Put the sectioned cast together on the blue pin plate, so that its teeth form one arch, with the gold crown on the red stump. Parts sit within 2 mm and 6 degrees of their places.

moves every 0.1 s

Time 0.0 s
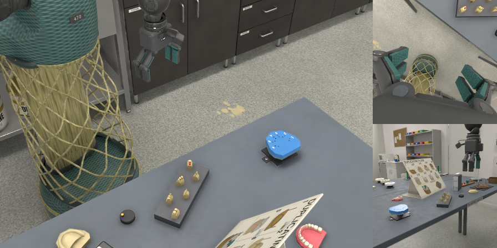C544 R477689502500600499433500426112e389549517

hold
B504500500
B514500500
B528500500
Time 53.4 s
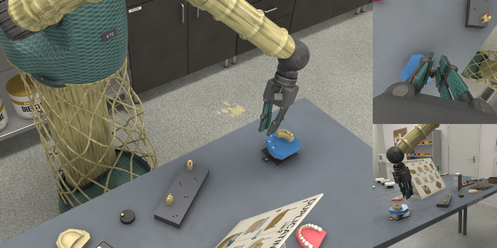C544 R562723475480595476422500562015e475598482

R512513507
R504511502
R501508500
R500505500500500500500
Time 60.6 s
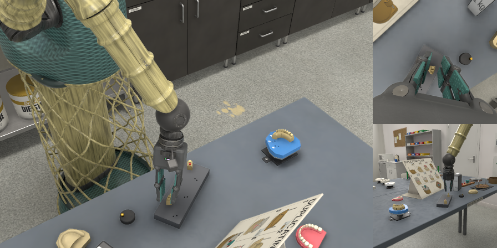C544 R485733420493594465402500520025e428575451

R499505501
R500503500
hold
hold
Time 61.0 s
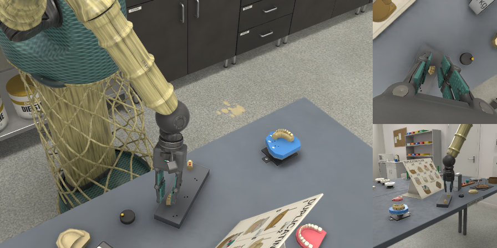C544 R485734420493594465402500520025e429576451

R500500501
hold
hold
R500500500
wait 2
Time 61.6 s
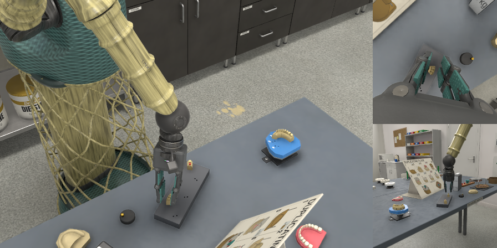C544 R485734420493594465402500520025e429576451

R500506501499500500500
R500512501
R500515500
R500513500e508509497
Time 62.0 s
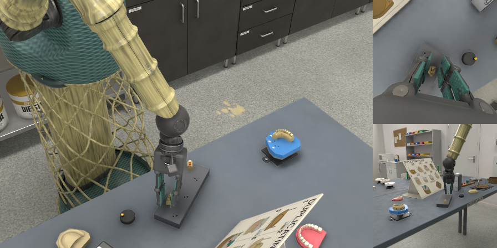C544 R485738421493593465402500520025e433578452

R500510500
R500507500
hold
R501501501
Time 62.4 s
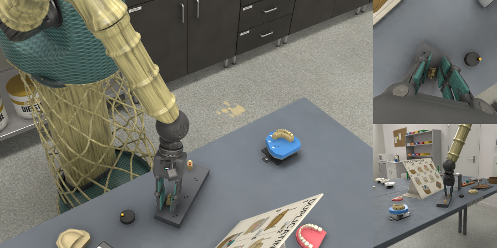C544 R485742420493593465402500520025e435580451

hold
R500500500500500500485
hold
hold
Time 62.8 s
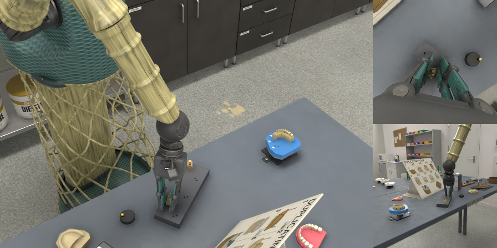C544 R485742420493593465402500520019e436581451

hold
hold
R500500500500500500494
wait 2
R500494501
R500488501
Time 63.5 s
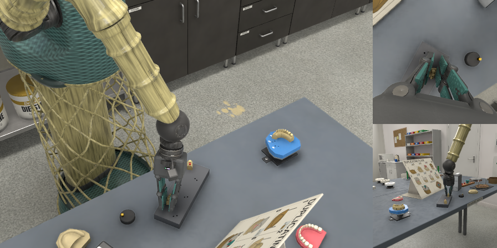C544 R485741420493593465402500520015e435580452

R500480501
R502474502500499500500e481485501
R508465506500498500500e478482503
R517461510500497500500e481482507
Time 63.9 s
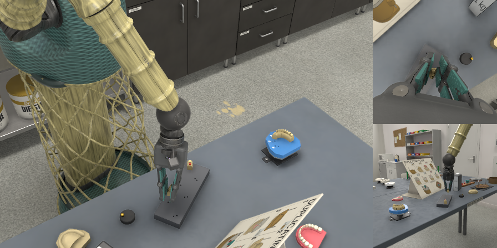C544 R486730422494593464402500519015e428573453

R529470518500496500500e496489510
R539483525500496501500e513499511
R545494527500496501500e524505512
R546499527500496500500e527508512
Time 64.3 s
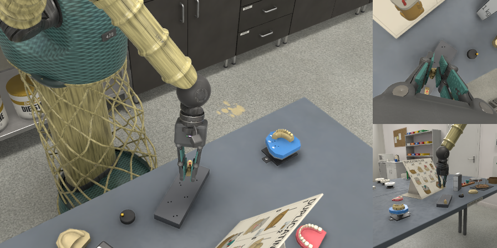C544 R499721430495593464401500514015e431572458

R545500528500495499500e528510512
R544499528500495499500e527510512
R544500528500496499500e527511513
R544501528500496500500e527513513
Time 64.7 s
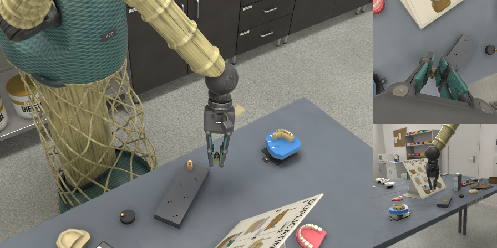C544 R519721442497593464400500507015e444576463

R545500528500495500500e526514513
R545499528500495500500e526514513
R545499528500496499500e526515514
R545500528500496499500e526516515
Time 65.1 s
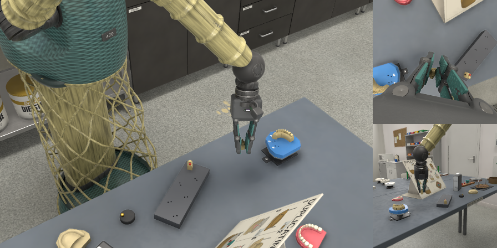C544 R539721454499593464400499501015e456583469

R545500529501495499500e525517516
R544501528500495500500e525518516
R541503526500496500500e525520515
R537505523500497499500e522520514
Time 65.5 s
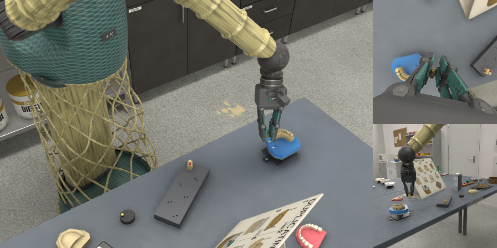C544 R560722468501593464400499494015e467591476

R525510516500498499500
R513513508
R505512503500499499500
R501508500
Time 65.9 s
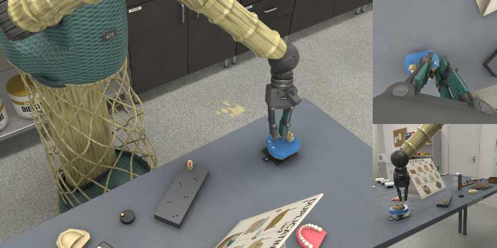C544 R568727472503593464400500492015e473597480

R499504500
R499502500
hold
hold
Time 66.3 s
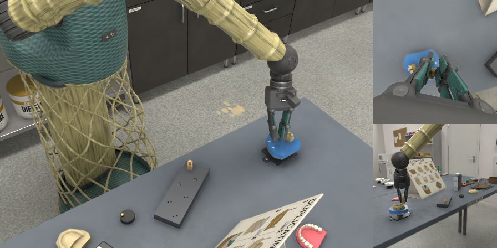C544 R568728472503593464400500491015e473598480

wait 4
R500501501
R500503502
R500505502
R500505502
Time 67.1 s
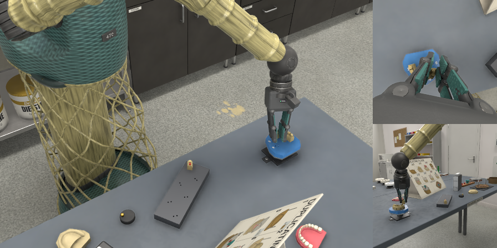C544 R568729473503593464400500491015e474599480

R500505502
R500505501
R500504501
R500503501
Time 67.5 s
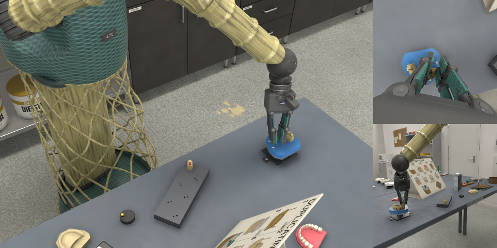C544 R568731473503593464400500491015e475600481

R500503500
R500504500e501504497
R500503500
hold
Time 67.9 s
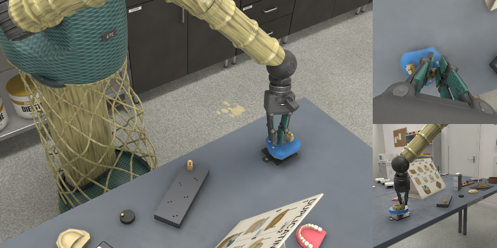C544 R568733473503593464400500491015e475601480

hold
R500503500
R500506500
R500507500
